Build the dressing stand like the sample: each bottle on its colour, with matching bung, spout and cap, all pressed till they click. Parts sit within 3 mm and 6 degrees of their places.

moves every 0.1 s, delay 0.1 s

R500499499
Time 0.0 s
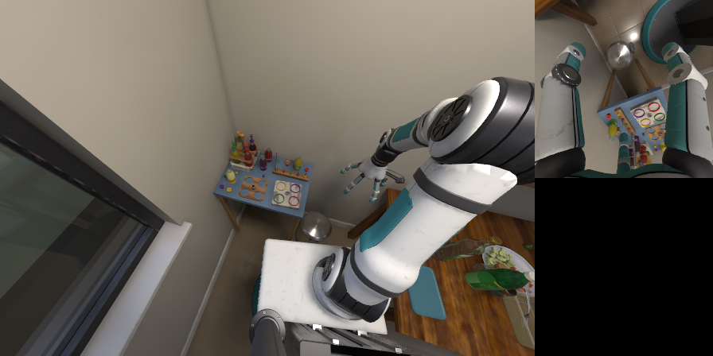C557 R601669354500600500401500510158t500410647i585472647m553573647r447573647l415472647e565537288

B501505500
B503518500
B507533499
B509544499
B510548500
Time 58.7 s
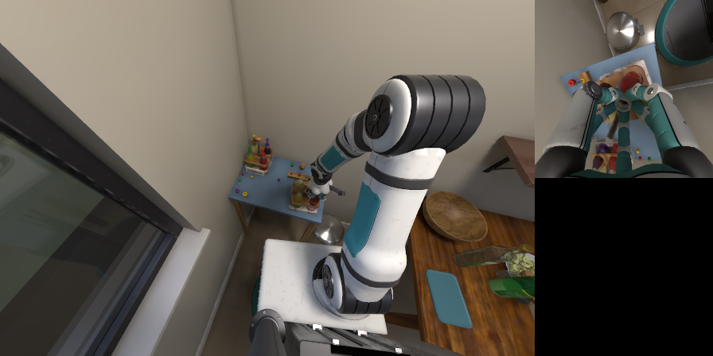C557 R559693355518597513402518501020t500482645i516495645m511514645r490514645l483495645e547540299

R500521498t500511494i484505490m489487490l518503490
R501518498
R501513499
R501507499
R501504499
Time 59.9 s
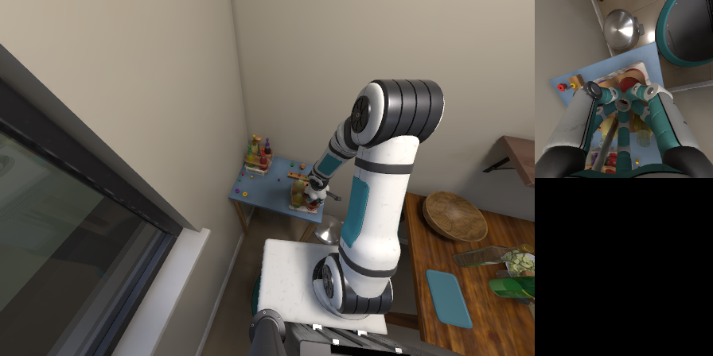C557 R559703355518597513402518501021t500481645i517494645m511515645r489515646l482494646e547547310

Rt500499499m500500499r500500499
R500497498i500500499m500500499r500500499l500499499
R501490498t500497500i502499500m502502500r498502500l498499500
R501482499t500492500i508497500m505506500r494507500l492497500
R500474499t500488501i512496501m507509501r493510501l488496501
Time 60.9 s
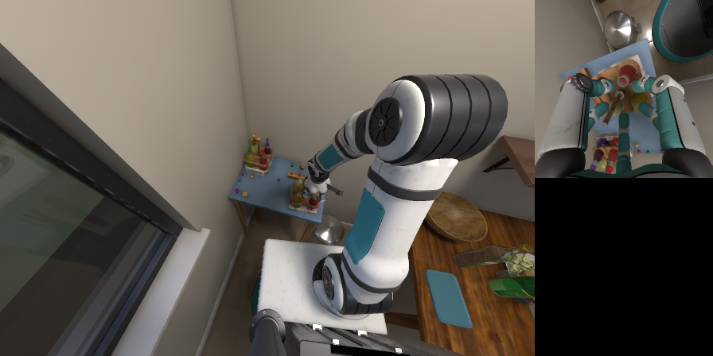C557 R553685353517598513402517504051t500466646i531490646m519527646r480527647l468490646e546537294

R455500489499507503500
R451508491498507504500
R450515494498508504500
R450520497498508504500
R449523500499508504500
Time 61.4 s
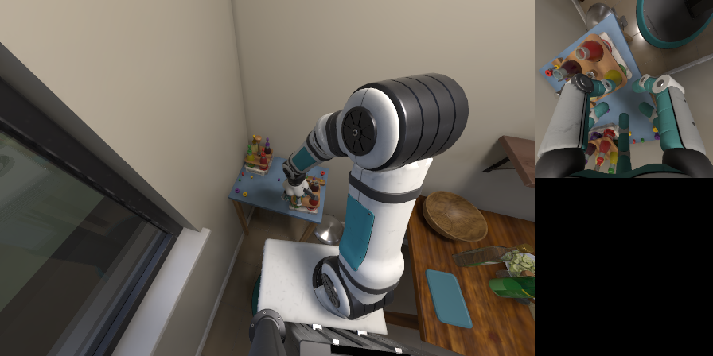C557 R528688348514599508402513517051t500466647i531490646m519527646r480527647l468490646e536538293

R449525503499507504500
R450525507499507505500
R451525511499508505500
R452525515499508504500
R453525518499507504500
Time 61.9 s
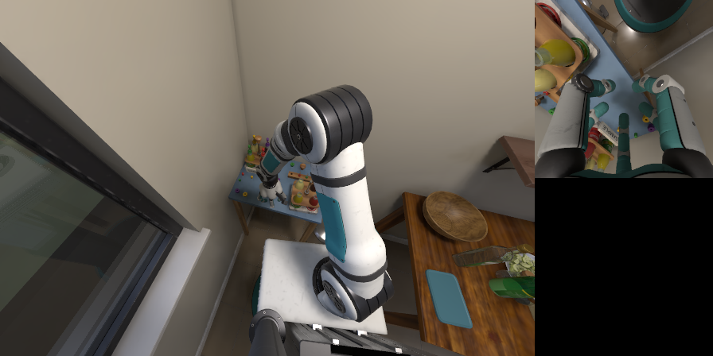C557 R501701352509600504405507530051t500466647i531490646m519527646r480527647l468490646e521548304

R454525521499507504500
R456525524499508504500
R458526527499508504500
R461526528500507504500
R467525526500506504500
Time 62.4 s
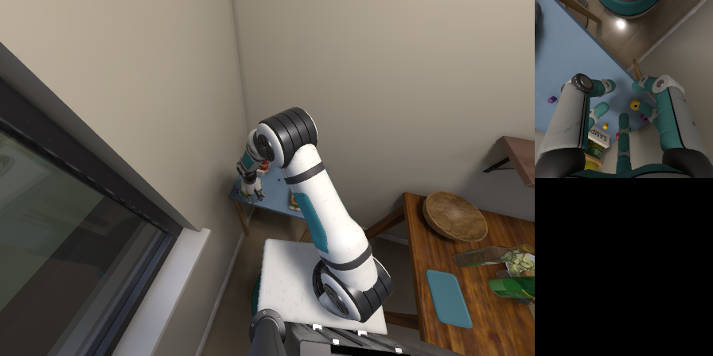C557 R477715364504600501410503543051t500466647i531490646m519527646r480527647l468490646e508566315

R474524522500505504500
R483521516500504503500
R490516510
R496508504500501501500
hold
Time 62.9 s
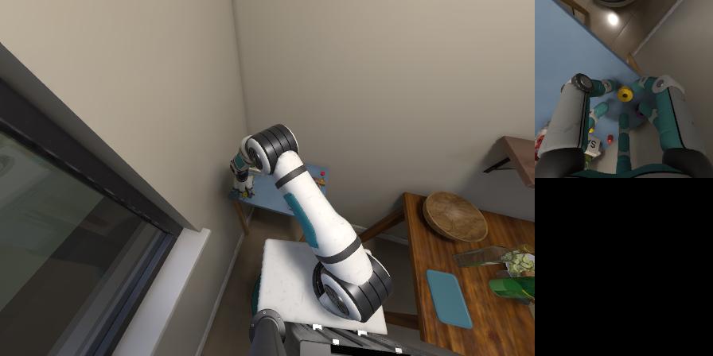C557 R466726373500600500413500549051t500466647i531490646m519527646r480527647l468490646e502582322

hold
hold
R501505498501500500500t500502500i500500501m500499500r501499500l501500500
R500511498t500505500i496501500m498496500r503496500l505501500
R500511498t500508500i493502500m495494500r505493500l508502500
